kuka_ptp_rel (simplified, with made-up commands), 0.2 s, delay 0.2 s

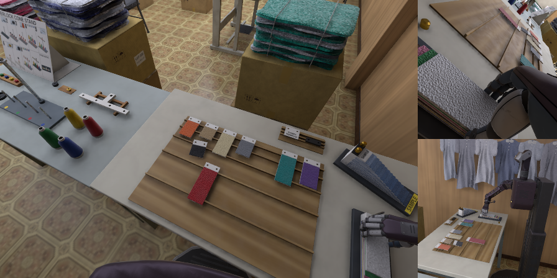R joints 44 78 -85 70 140 -59 -118, 331 -429 824, 0 -1 -100, 17 98 -1, 54, tips 13 5 105, 18 71 106, 3 71 105, -11 71 102, -23 68 92. Torso joints 726. Base. Head 15 54. Camera 120 16 1437, 56 16 -81, 26 -96 0

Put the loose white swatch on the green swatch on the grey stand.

PTP_REL {A1 0.35, A2 0.33, A3 0.14, A4 0.53, A5 -0.39, A6 -0.15, A7 0.60}
GRIP(61.1)
SET_thumb({thumb_x 0.1, thumb_y -3.6, thumb_z -0.1})
SET_index({index_x 0.0, index_y 4.6, index_z -0.8})
SET_middle({middle_x 0.0, middle_y 5.4, middle_z 0.1})
SET_ring({ring_x 0.0, ring_y 4.4, ring_z -0.8})
SET_little({little_x 0.0, little_y 4.0, little_z 0.0})
